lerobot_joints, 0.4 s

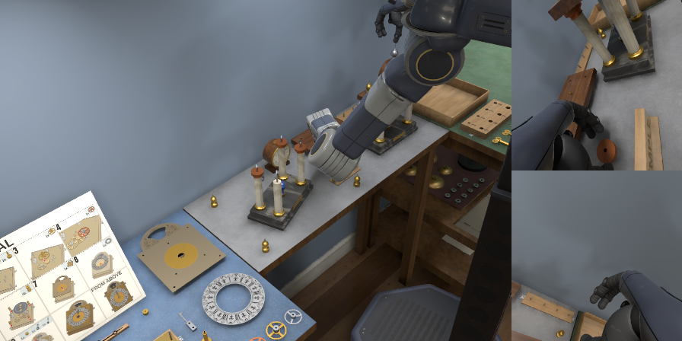R joints 90 84 -106 120 44 -59 65, 416 -365 1132, 0 0 -100, 93 -36 0, 42, tips 14 18 124, 24 75 125, 6 75 125, -10 40 66, -22 39 59. L joints 25 35 -93 63 57 -32 -29, 428 -34 856, -1 1 -100, -39 92 1, 42, tips 15 -18 124, 24 -76 126, 6 -75 125, -10 -40 66, -22 -39 60. Torso joints 796. Base. Camera -210 1108 1889, 49 -60 -63, -80 -59 -7
{"right_j1.pos": 90.0, "right_j2.pos": 84.5, "right_j3.pos": -105.7, "right_j4.pos": 119.7, "right_j5.pos": 43.5, "right_j6.pos": -59.4, "right_j7.pos": 64.9, "right_grip.pos": 44, "right_thumb_x.pos": 14.4, "right_thumb_y.pos": 17.8, "right_thumb_z.pos": 124.5, "right_index_x.pos": 24.1, "right_index_y.pos": 75.0, "right_index_z.pos": 125.3, "right_middle_x.pos": 6.2, "right_middle_y.pos": 75.2, "right_middle_z.pos": 125.1, "right_ring_x.pos": -9.6, "right_ring_y.pos": 40.4, "right_ring_z.pos": 65.9, "right_little_x.pos": -21.7, "right_little_y.pos": 39.3, "right_little_z.pos": 59.1, "left_j1.pos": 25.3, "left_j2.pos": 35.2, "left_j3.pos": -93.4, "left_j4.pos": 62.8, "left_j5.pos": 57.2, "left_j6.pos": -32.1, "left_j7.pos": -28.7, "left_grip.pos": 44, "left_thumb_x.pos": 15.2, "left_thumb_y.pos": -18.2, "left_thumb_z.pos": 124.4, "left_index_x.pos": 24.4, "left_index_y.pos": -75.7, "left_index_z.pos": 125.8, "left_middle_x.pos": 6.4, "left_middle_y.pos": -75.3, "left_middle_z.pos": 125.1, "left_ring_x.pos": -9.9, "left_ring_y.pos": -40.0, "left_ring_z.pos": 65.9, "left_little_x.pos": -21.6, "left_little_y.pos": -39.2, "left_little_z.pos": 59.9, "t1.pos": 795.5, "forward.pos": 0.0, "left.pos": 0.0, "turn_left.pos": 0.0}

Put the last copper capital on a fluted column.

{"right_j1.pos": 90.0, "right_j2.pos": 84.5, "right_j3.pos": -105.7, "right_j4.pos": 119.7, "right_j5.pos": 43.6, "right_j6.pos": -59.4, "right_j7.pos": 64.9, "right_grip.pos": 44, "right_thumb_x.pos": 14.5, "right_thumb_y.pos": 17.7, "right_thumb_z.pos": 124.5, "right_index_x.pos": 24.1, "right_index_y.pos": 75.1, "right_index_z.pos": 125.3, "right_middle_x.pos": 6.2, "right_middle_y.pos": 75.2, "right_middle_z.pos": 125.1, "right_ring_x.pos": -9.7, "right_ring_y.pos": 40.6, "right_ring_z.pos": 65.4, "right_little_x.pos": -21.6, "right_little_y.pos": 39.3, "right_little_z.pos": 59.2, "left_j1.pos": 24.9, "left_j2.pos": 35.0, "left_j3.pos": -93.2, "left_j4.pos": 62.0, "left_j5.pos": 58.0, "left_j6.pos": -31.4, "left_j7.pos": -29.8, "left_grip.pos": 44, "left_thumb_x.pos": 14.9, "left_thumb_y.pos": -17.6, "left_thumb_z.pos": 124.4, "left_index_x.pos": 24.3, "left_index_y.pos": -75.7, "left_index_z.pos": 125.8, "left_middle_x.pos": 6.3, "left_middle_y.pos": -74.5, "left_middle_z.pos": 125.0, "left_ring_x.pos": -10.0, "left_ring_y.pos": -40.1, "left_ring_z.pos": 65.7, "left_little_x.pos": -21.4, "left_little_y.pos": -39.2, "left_little_z.pos": 59.9, "t1.pos": 795.5, "forward.pos": 0.0, "left.pos": 0.1, "turn_left.pos": 0.0}
